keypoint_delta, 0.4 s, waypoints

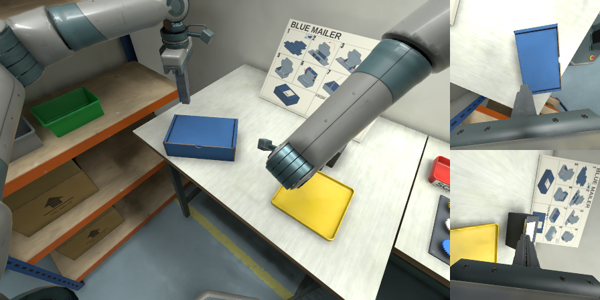R 266 435 405, 57 49 66, 32 -87 37, 0. L -123 390 559, 0 100 0, -11 0 -99, 0. Base. Head 9 48. Camera 527, 0 75 66, 100 0 0

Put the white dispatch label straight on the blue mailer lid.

R493422496500501500500501500 L500500500 B500500500 E500501
